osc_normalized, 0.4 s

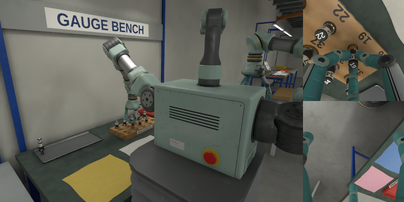R 453 -21 1181, 0 0 -100, 0 100 0, 142, tips 0 -82 147, 71 41 147, -71 41 147. L 260 589 940, -2 0 -100, -26 -96 0, 10, tips 0 12 146, 11 -7 146, -12 -8 146. Base. Camera -481 -213 1372, 73 63 -26, 65 -76 0

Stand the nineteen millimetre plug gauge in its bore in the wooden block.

[0.000, 0.000, 0.000, 0.000, 0.000, 0.000, -1.00, 0.000, 0.000, 0.000, 0.000, 0.000, 0.000, 0.000, 0.000, 0.000, 0.001, 0.000, -0.055, 0.000, 0.000, 0.000, 0.81, 0.000, 0.000, 0.000, 0.000, 0.000, 0.000, 0.000, 0.000, 0.000, 0.000, 0.000, 0.000]
